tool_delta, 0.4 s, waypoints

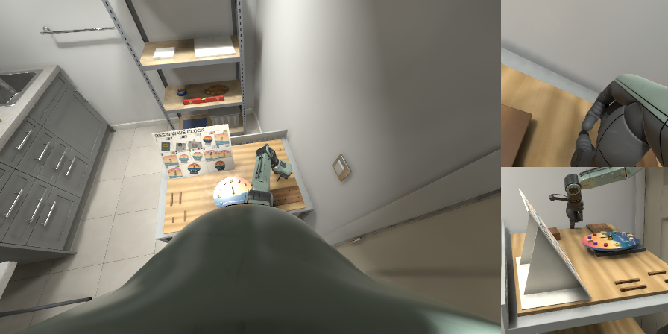R 196 939 531, 0 100 0, 99 0 -11, 0, tips 22 41 129, 24 68 131, 8 52 80, -13 50 71. Base. Camera 971, 0 85 53, 100 0 0

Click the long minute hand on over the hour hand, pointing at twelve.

R494491440500500486499t501506497i502494496m500501497r500501497 B500500500
